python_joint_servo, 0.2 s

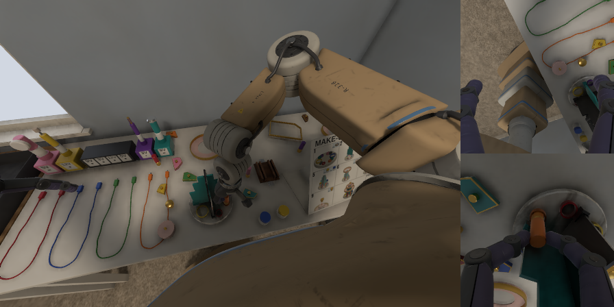R joints 95 10 -116 123 -67 -17 100, 288 -131 84, 12 2 -99, -18 98 0, 14, tips 0 -15 145, 0 16 146. L joints 140 33 -114 125 -70 36 -40, 309 230 321, 0 0 -100, 76 -65 0, 126, tips 0 75 146, 0 -74 147. Torso joints 529. Base. Head -29 52. Camera 86 -35 612, 54 -30 -79, -48 -88 0
right.servo_j([1.666, 0.179, -2.031, 2.149, -1.170, -0.295, 1.738])
right.gripper.move(0.014)
right.move_thumb(0.000, -0.015, 0.145)
right.move_index(0.000, 0.016, 0.146)
left.servo_j([2.452, 0.568, -1.990, 2.179, -1.222, 0.629, -0.705])
left.gripper.move(0.126)
left.move_thumb(0.000, 0.075, 0.146)
left.move_index(0.000, -0.074, 0.147)
torso.move(0.529)
base.move(0.000, 0.000, 0.000)
head.move(-0.499, 0.901)

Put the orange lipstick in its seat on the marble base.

right.servo_j([1.665, 0.179, -2.032, 2.148, -1.169, -0.296, 1.737])
right.gripper.move(0.001)
right.move_thumb(0.000, -0.016, 0.145)
right.move_index(0.000, 0.017, 0.146)
